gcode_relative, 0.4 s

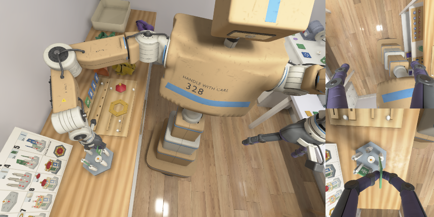R 359 -432 211, -1 0 -100, -18 98 0, 0, tips 0 -6 145, 0 9 146. L 295 184 533, 0 0 -100, 0 -100 0, 126, tips 0 75 146, 0 -74 147. Base. Camera 506 -143 972, -50 -4 -86, -23 97 8

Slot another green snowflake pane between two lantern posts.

T1 G91 G1 X15.3 Y6.3 Z-5.1
T2 G91 G1 X-0.3 Y-0.2 Z0.2
